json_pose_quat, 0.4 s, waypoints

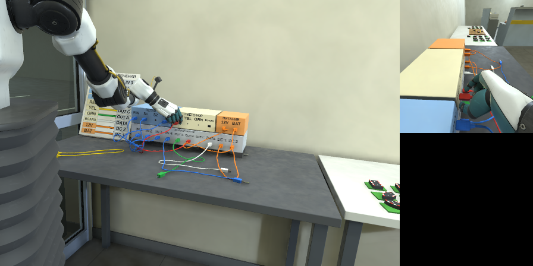R 557 -559 147, 41 -42 -81, -71 -70 0, 16, tips 13 26 124, 15 69 125, 7 44 66, -10 41 59, -22 40 54. Base. Camera -711 -326 395, 94 -26 -23, -25 -97 6
{"arm": {"position": [0.557, -0.559, 0.147], "rotation": [0.120, 0.879, -0.365, 0.284], "gripper": 0.016, "thumb": [0.013, 0.026, 0.124], "index": [0.015, 0.069, 0.125], "middle": [0.007, 0.044, 0.066], "ring": [-0.010, 0.041, 0.059], "little": [-0.022, 0.040, 0.054]}, "base": [0.000, 0.000, 0.000]}

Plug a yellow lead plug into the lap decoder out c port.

{"arm": {"position": [0.555, -0.558, 0.148], "rotation": [0.119, 0.878, -0.365, 0.284], "gripper": 0.017, "thumb": [0.014, 0.025, 0.124], "middle": [0.006, 0.043, 0.073], "ring": [-0.010, 0.041, 0.065], "little": [-0.022, 0.040, 0.058]}}
